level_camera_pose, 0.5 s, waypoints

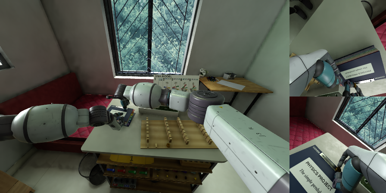R -157 521 645, 2 100 0, 0 0 100, 9, tips 25 37 133, 27 79 136, 9 55 80. L -168 496 522, 25 25 94, -19 -94 30, 0, tips 22 -43 153, 24 -73 155, 9 -54 93. Base. Head 0 32. Camera 573, 0 53 85, 100 0 0
R461630411502600500500500600009t500500500i500500500m500500500 L458624381525525594481406530000t500500500i500500500m500500500 B500500500 E500500

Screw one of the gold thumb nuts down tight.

R460630413500600500434500575005t499505501i499500500m500500514 L458626381524525594481406530008i498484503 E500501
